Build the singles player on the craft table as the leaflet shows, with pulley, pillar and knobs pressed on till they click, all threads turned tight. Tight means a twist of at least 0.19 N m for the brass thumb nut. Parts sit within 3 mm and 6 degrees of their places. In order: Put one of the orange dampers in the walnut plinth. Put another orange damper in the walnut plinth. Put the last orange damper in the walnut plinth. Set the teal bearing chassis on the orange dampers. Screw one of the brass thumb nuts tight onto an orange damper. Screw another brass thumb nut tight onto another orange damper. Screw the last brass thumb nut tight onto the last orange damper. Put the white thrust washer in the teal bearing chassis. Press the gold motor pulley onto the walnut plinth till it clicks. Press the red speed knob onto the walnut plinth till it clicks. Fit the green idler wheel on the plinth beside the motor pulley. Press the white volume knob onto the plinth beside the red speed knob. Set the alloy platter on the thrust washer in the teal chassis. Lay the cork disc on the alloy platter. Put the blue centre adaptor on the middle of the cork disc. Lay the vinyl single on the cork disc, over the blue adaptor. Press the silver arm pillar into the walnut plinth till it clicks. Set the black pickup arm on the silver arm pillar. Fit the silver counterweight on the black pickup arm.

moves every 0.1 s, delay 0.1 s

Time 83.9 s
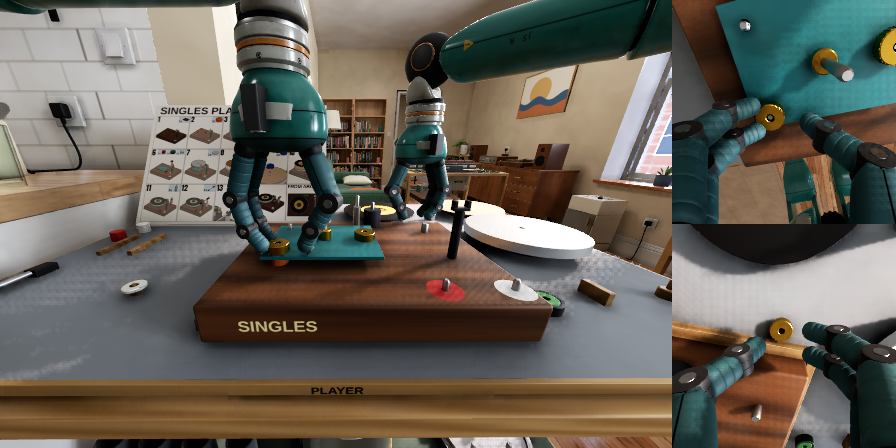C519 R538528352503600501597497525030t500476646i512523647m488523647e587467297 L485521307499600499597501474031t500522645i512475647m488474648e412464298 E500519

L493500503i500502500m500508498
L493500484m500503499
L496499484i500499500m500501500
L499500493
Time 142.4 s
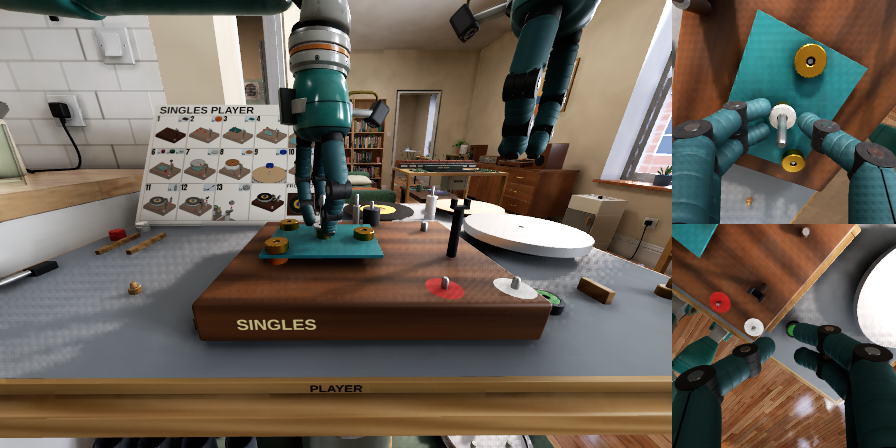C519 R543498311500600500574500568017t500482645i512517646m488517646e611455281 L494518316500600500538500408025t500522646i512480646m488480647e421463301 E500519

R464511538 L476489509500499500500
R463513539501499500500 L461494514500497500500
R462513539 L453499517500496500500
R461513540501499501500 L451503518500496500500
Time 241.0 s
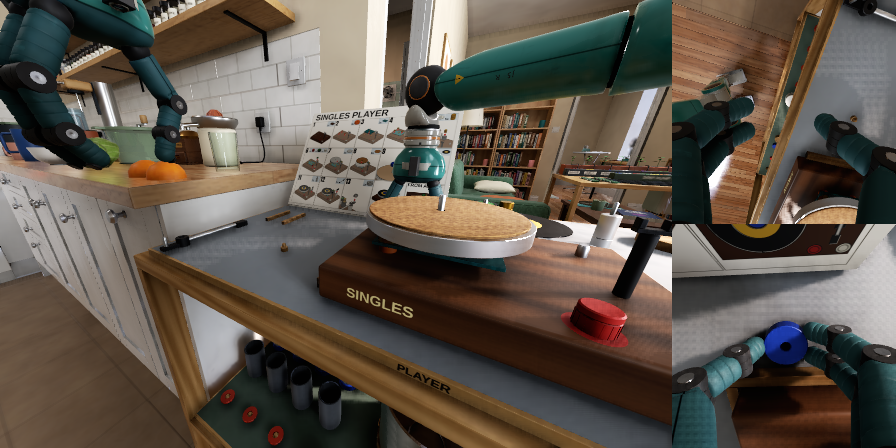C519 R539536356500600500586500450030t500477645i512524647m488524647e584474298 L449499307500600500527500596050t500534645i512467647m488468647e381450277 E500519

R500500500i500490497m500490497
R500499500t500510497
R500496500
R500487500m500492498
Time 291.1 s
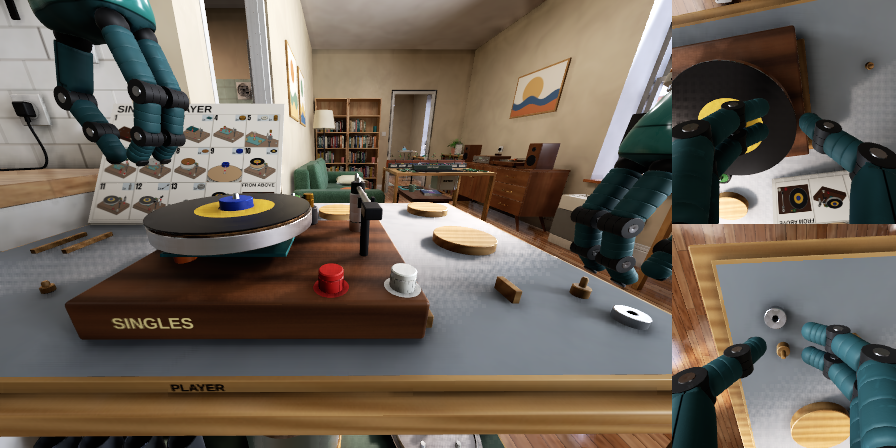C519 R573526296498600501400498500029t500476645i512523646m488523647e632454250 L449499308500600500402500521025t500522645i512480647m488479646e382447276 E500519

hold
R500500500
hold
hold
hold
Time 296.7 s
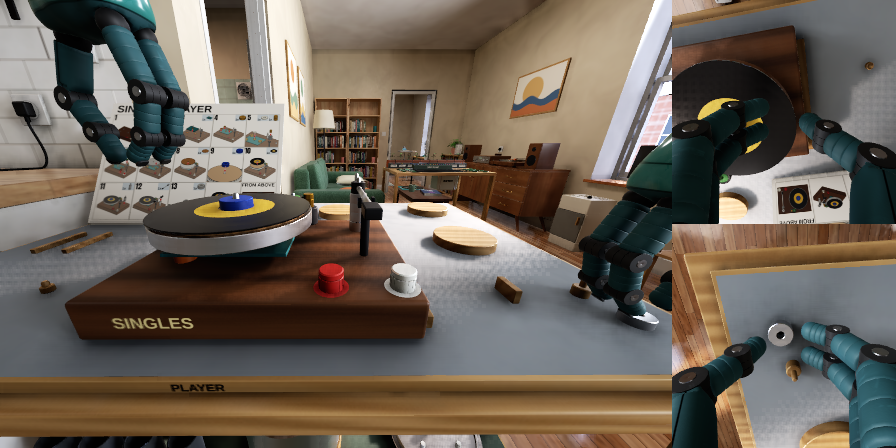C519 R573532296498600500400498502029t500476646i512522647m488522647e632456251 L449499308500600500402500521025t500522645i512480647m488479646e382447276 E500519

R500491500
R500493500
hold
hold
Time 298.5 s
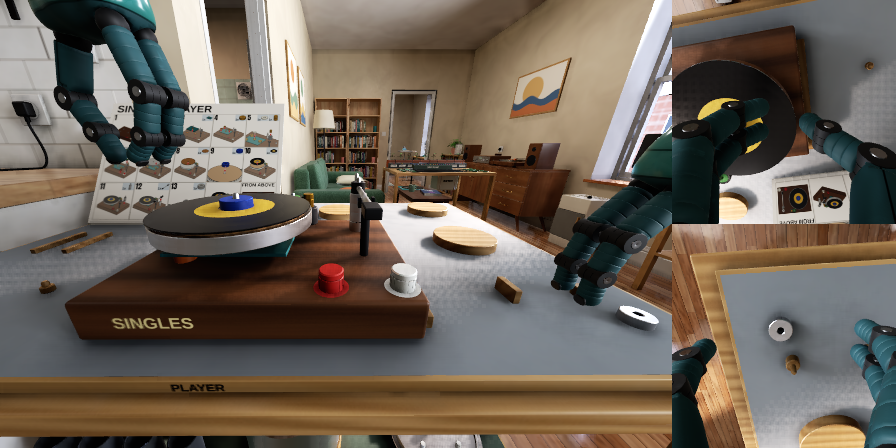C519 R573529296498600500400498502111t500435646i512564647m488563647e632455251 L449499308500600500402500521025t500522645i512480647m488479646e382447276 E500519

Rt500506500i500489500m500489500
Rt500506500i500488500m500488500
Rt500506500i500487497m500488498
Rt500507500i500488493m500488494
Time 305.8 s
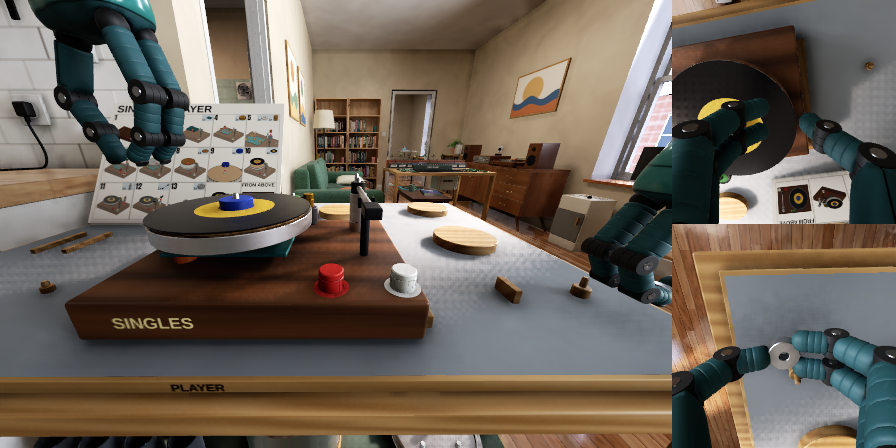C519 R574532295500600500400500498015t500482629i512514631m488514631e632457251 L449499308500600500402500521025t500522645i512480647m488479646e382447276 E500519

R481481514
R470481521e484509535
R464481525499500499500e476509544
R463480526t500502500i500496498
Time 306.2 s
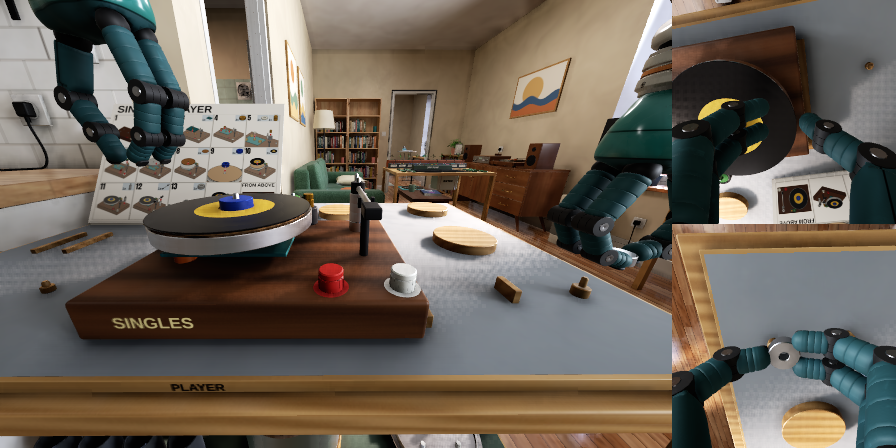C519 R566524301499600500400499498015t500482629i512514631m488514631e628459260 L449498308500600500402500521025t500522645i512480647m488479646e382447277 E500519

R463480526
R462481525501501500500
R462480526
R462480527
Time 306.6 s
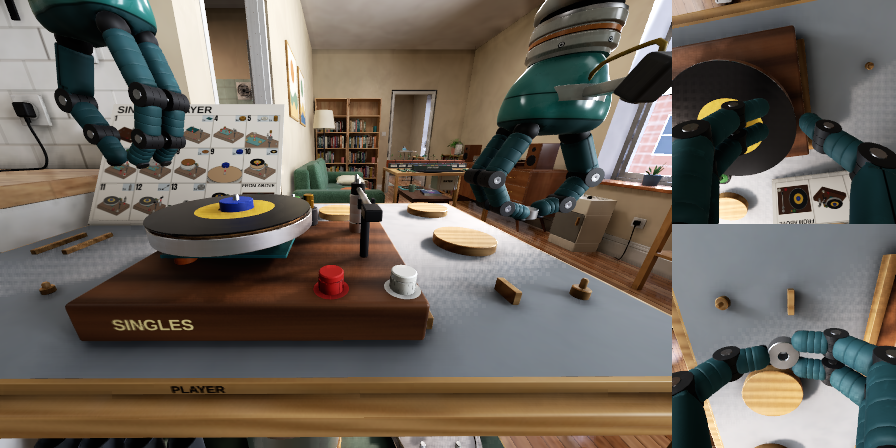C519 R550516312500600500400500499015t500481629i512514631m488514630e615462278 L449499308500600500402500521025t500522645i512480647m488479646e382447276 E500519

R462480526
R462481526
R462481526
R461481526500501500500
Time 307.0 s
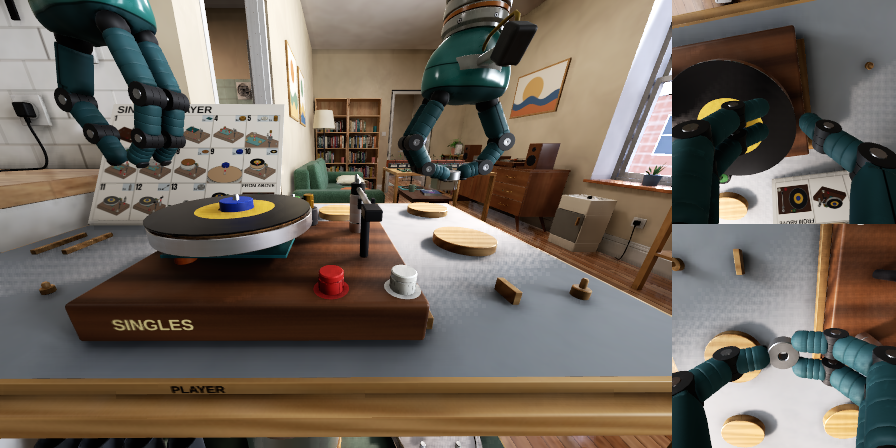C519 R531507326500600500400500499015t500481629i512514631m488514630e594460294 L449499308500600500402500521025t500522645i512480647m488479646e382447276 E500519

R461482526
R462484526
R466489524
R471496521
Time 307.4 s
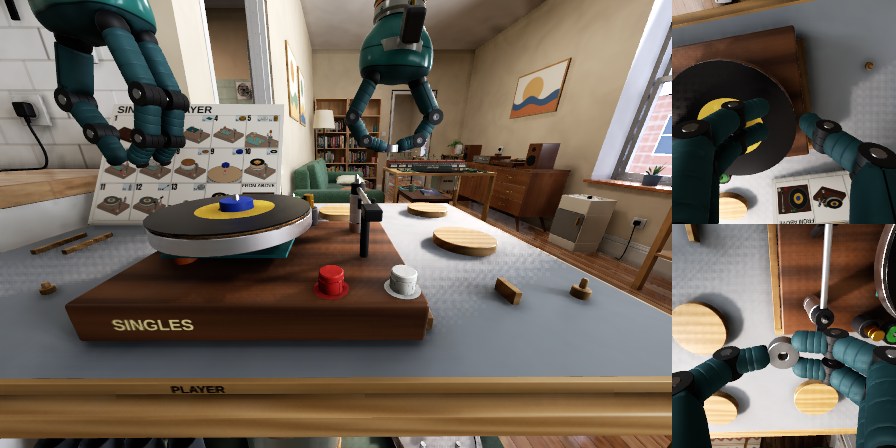C519 R515500337500600499400500500015t500481629i512514631m488514630e575456300 L449499308500600500402500521025t500522645i512480647m488479646e382447276 E500519

R480505514
R488510508
R495508504
hold
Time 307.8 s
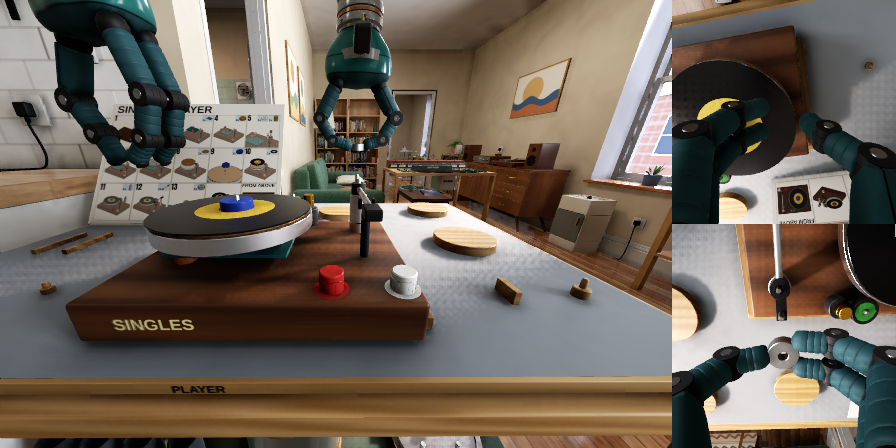C519 R508502343500600499400500500015t500481629i512514631m488514630e567457302 L449499308500600500402500521025t500522645i512480647m488479646e382447276 E500519

R500500500501501500500
hold
R500500500
R500501499
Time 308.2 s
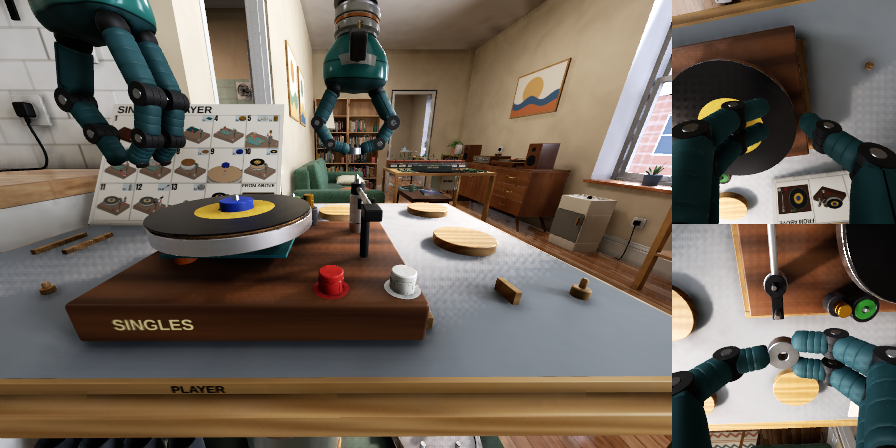C519 R507502343500600500400500501015t500481629i512514631m488514630e568457302 L449499308500600500402500521025t500522645i512480647m488479646e382447276 E500519

R502505494
R504510489
R504512490
R502512493
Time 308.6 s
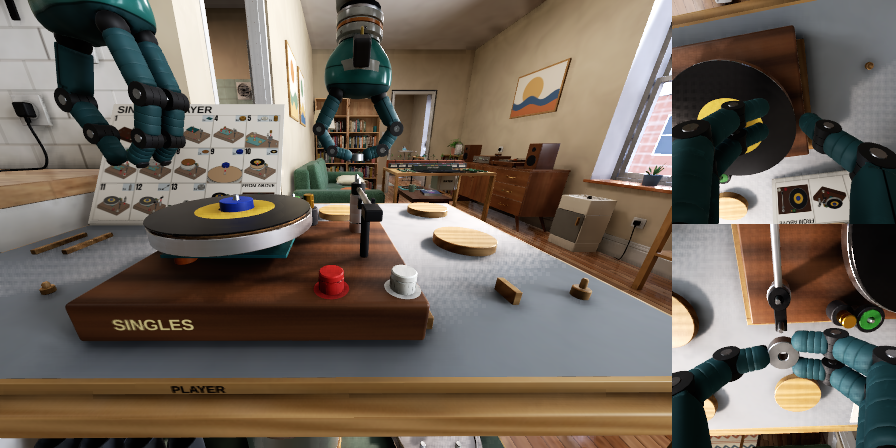C519 R508505340500600500400500501015t500481629i512514631m488514630e570459302 L449499308500600500402500521025t500522645i512480647m488479646e382447276 E500519

R500511496
R500509499
R500507500
R500506500
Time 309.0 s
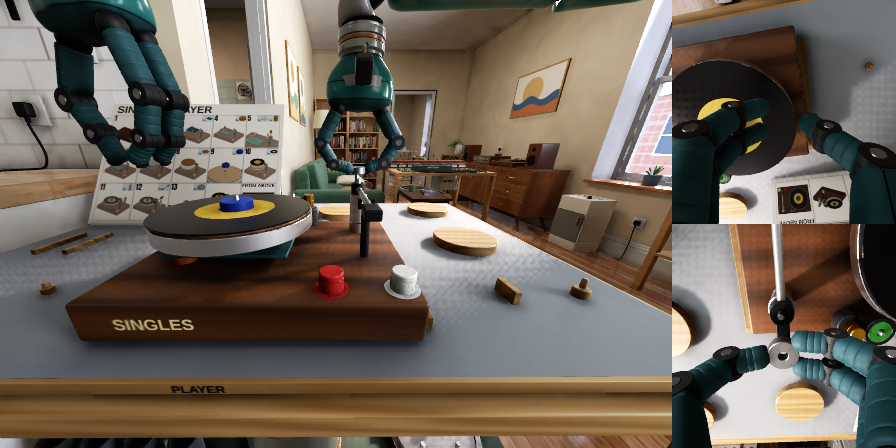C519 R509509338500600500400500501015t500481629i512514631m488514630e572461301 L449499308500600500402500521025t500522645i512480647m488479646e382447276 E500519

hold
hold
hold
R500503500
R500507500
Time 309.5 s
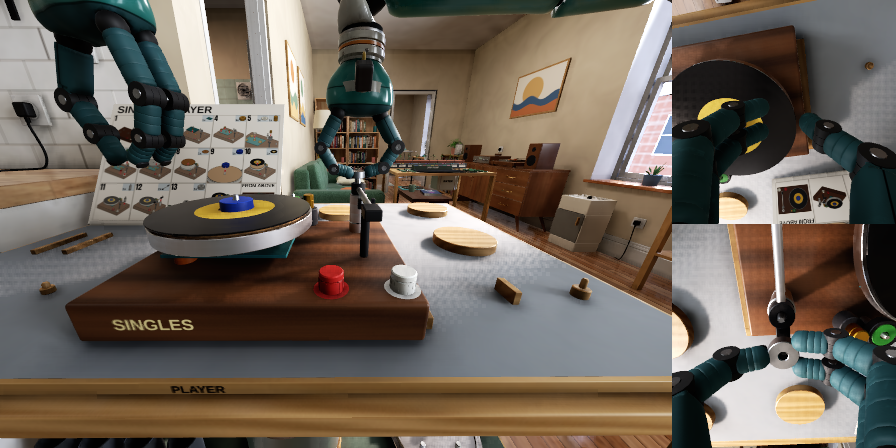C519 R509511338500600500400500501015t500481629i512514631m488514630e572462301 L449499308500600500402500521025t500522645i512480647m488479646e382447276 E500519

R500508500
R500506500
hold
hold
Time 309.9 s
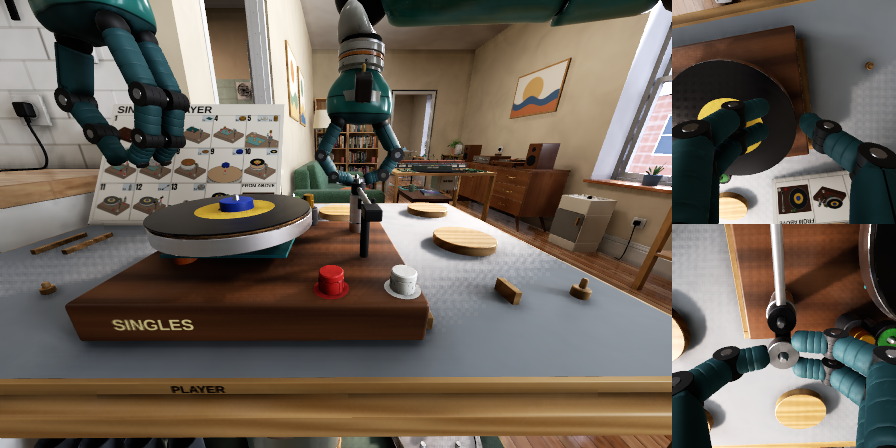C519 R509513338500600500400500501015t500481629i512514631m488514630e572463301 L449499308500600500402500521025t500522645i512480647m488479646e382447276 E500519

hold
Ri500498499m500498499
Rt500501500i500499500m500499500
Rt500499500i500501500m500501500
Rt500497500i500503500m500503500
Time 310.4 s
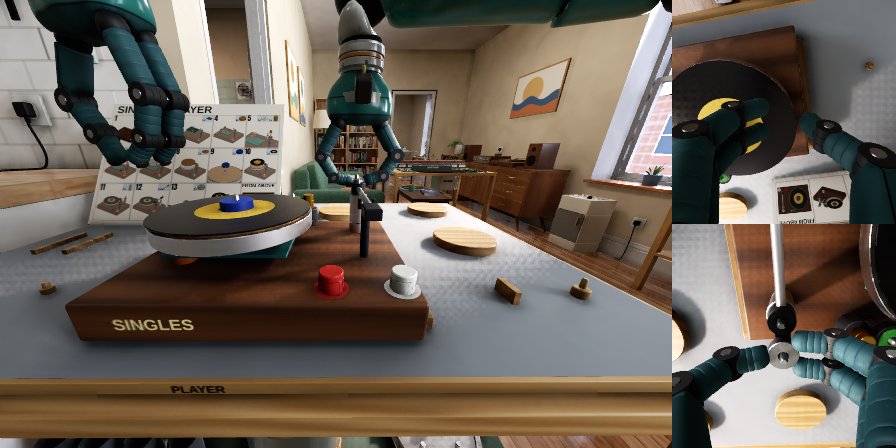C519 R509514338500600500400500501015t500481630i512514631m488514631e572463301 L449499308500600500402500521025t500522645i512480647m488479646e382447276 E500519

Rt500496500i500504500m500504500
Rt500494500i500507500m500507500
Rt500492500i500511500m500511500
Rt500495500
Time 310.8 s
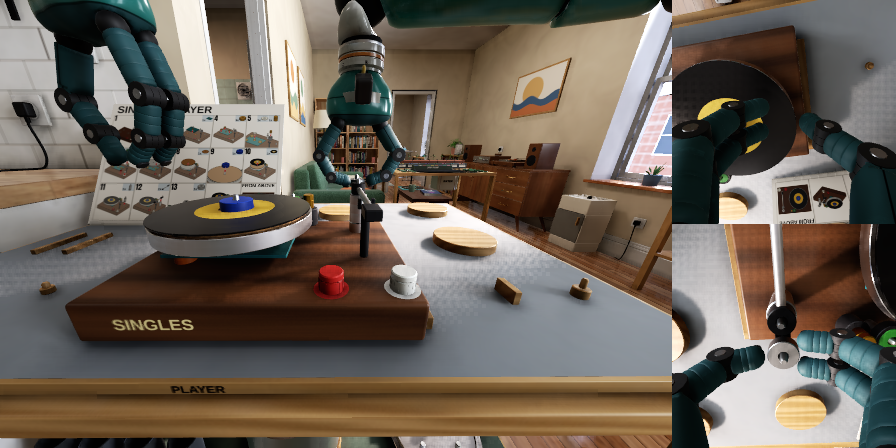C519 R509514338500600500400500501026t500476630i512519631m488519631e572463301 L449499308500600500402500521025t500522645i512480647m488479646e382447276 E500519

hold
hold
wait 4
R500499500
hold
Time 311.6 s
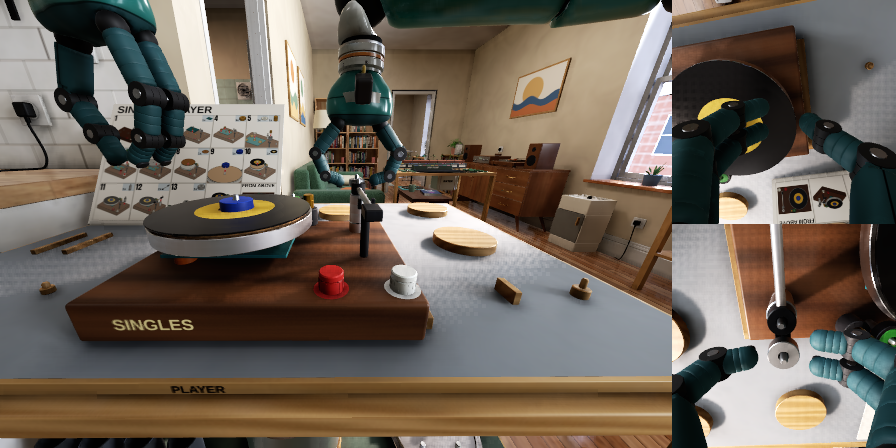C519 R509514338500600500400500501038t500472630i512527631m488527631e572463301 L449499308500600500402500521025t500522645i512480647m488479646e382447276 E500519

R500498500
R500496500
R500491500
R500485500
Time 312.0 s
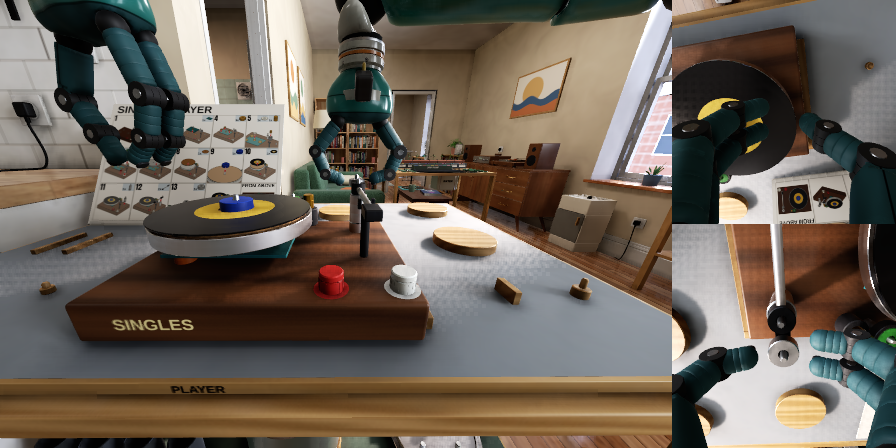C519 R509513338500600500400500501038t500472630i512527631m488527631e572463301 L449499308500600500402500521025t500522645i512480647m488479646e382447276 E500519

R501478500
R505471499
R512466496e509474496
R522466493e519469492
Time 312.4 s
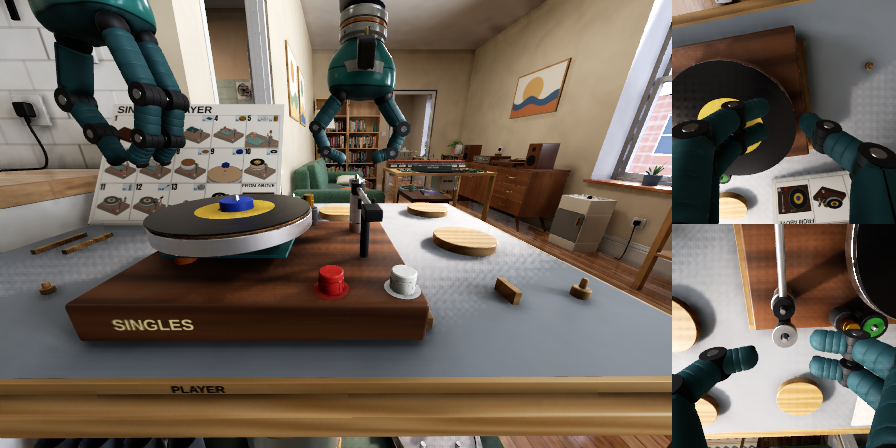C519 R509503338500600500400500501038t500472630i512527631m488527631e572458301 L449499308500600500402500521025t500522645i512480647m488479646e382447276 E500519

R529470491e526469488
R530477490e527476487
R525486492
R514493496
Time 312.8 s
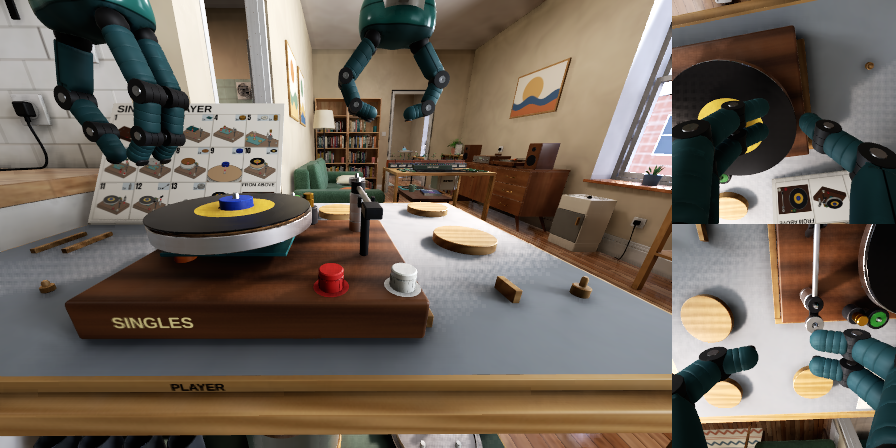C519 R520490335500600501400500501038t500472630i512527631m488527631e582446297 L449498308500600500402500521025t500522645i512480647m488479646e382447277 E500519

hold
hold
R499500500
hold
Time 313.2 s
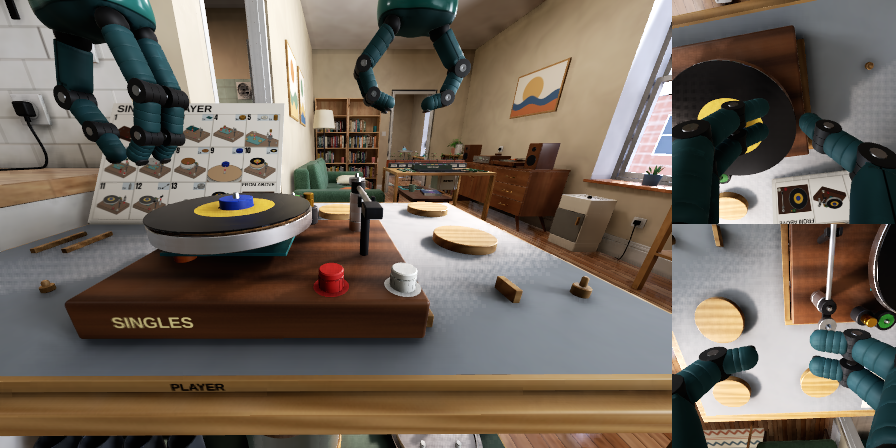C519 R524488333500600500400500501038t500472630i512527631m488527631e585445295 L449498308500600500402500521025t500522645i512480647m488479646e382447276 E500519

hold
hold
hold
hold
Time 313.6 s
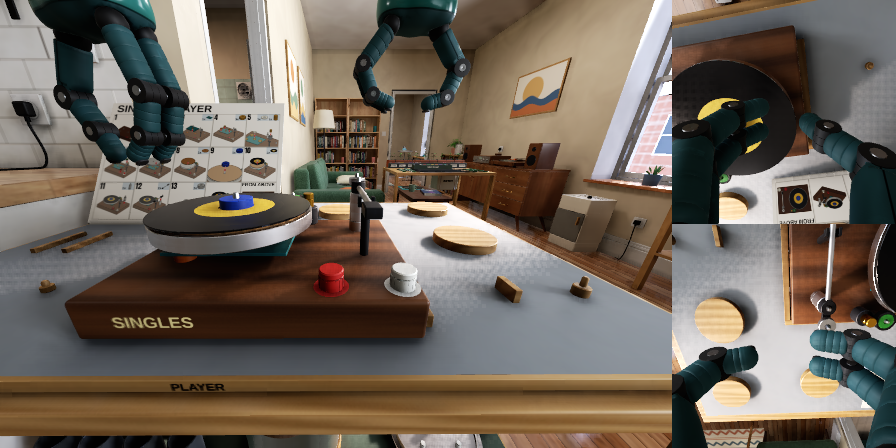C519 R523488333500600500400500501038t500472630i512527631m488527631e585445295 L449498308500600500402500521025t500522645i512480647m488479646e382447276 E500519

hold
hold
hold
hold
